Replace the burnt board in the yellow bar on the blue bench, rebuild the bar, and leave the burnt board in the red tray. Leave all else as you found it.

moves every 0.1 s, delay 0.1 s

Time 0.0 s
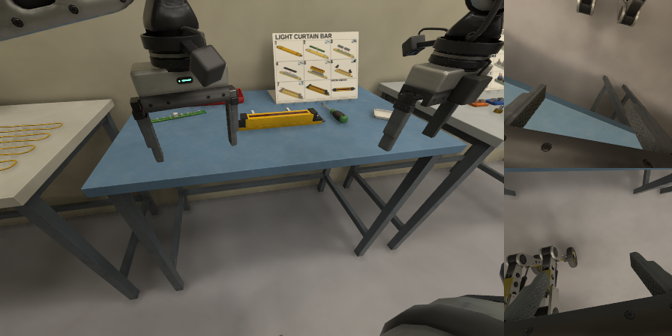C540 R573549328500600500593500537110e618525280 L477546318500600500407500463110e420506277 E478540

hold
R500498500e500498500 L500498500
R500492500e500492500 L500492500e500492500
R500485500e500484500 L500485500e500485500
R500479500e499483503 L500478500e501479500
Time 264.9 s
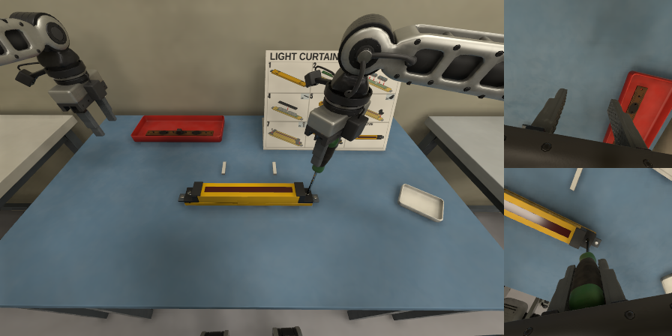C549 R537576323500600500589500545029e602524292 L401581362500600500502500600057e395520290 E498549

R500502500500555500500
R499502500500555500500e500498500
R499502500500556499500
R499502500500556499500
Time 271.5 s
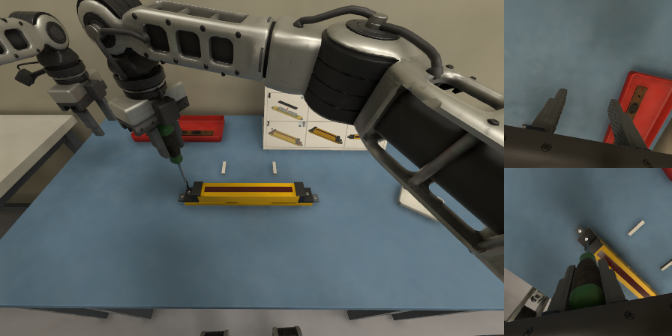C549 R458572325500600500556500583029e526523304 L401581362500600500502500600057e395519290 E498549

hold
hold
hold
R500502500
R500505500
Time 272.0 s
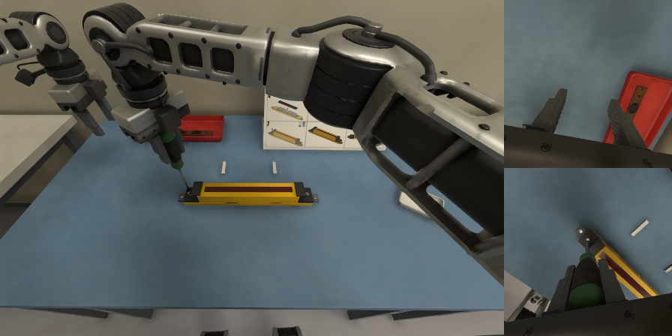C549 R457574325500600500556500583029e526524304 L401581362500600500502500600057e395519290 E498549

R500506500
R500504500500504500500
R500502499500524500500
R500502499500546500500
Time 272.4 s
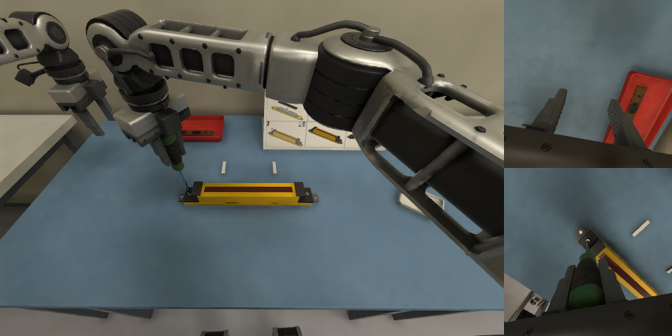C549 R457575325500600500568500573029e526524305 L401581362500600500502500600057e395519290 E498549

R499502500500556500500
R499502500500558500500
R499502500500558500500
R500502500500558500500
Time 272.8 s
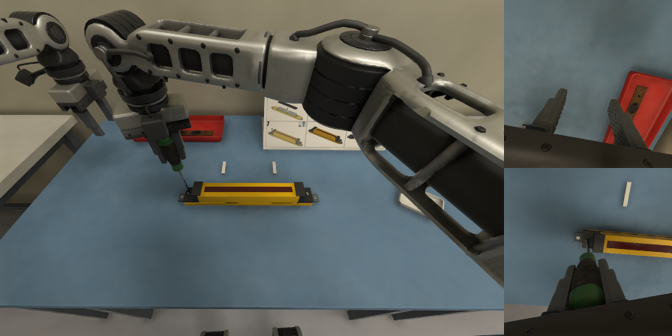C549 R457575325500600500600500498029e526524304 L401581362500600500502500600057e395520290 E498549

R500502501500559500500
R500502501500559500500
R500502501500558500500
R500502501500558500500
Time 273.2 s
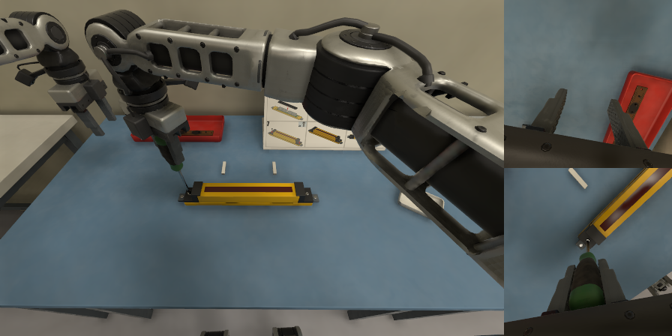C549 R457575325500600500571500429029e526524304 L401581362500600500502500600057e395519290 E498549

R500502501500558500500
R500501501500558499500
R500501501500559499500
R501501501500559500500
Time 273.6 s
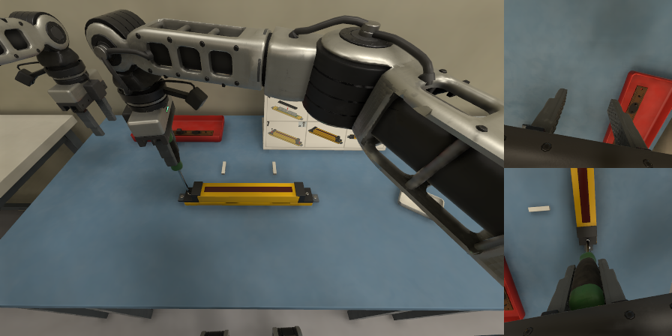C549 R456575325500600500481500402029e525523304 L401581362500600500502500600057e395519290 E498549

R501501500500558500500
R501501500500557500500
R501501500500557499500
R501501500499558499500
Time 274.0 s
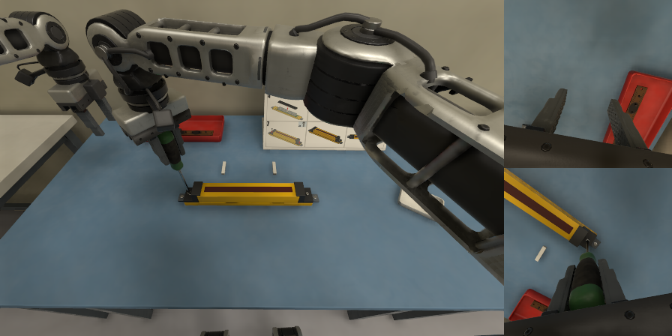C549 R457575326500600500418500442029e526522304 L401581362500600500502500600057e395519290 E498549

R501501500499558500500
R501501500500557500500
R501501499500557500500
R501501499500554500500
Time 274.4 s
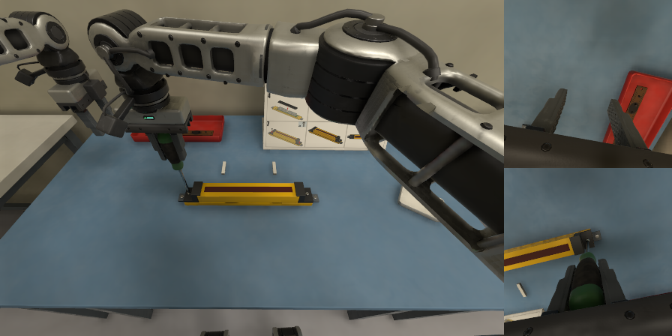C549 R457575326500600500403499525029e526522304 L401581362500600500502500600057e395519290 E498549

R500501500499534500500
R500501500499512500500
hold
hold
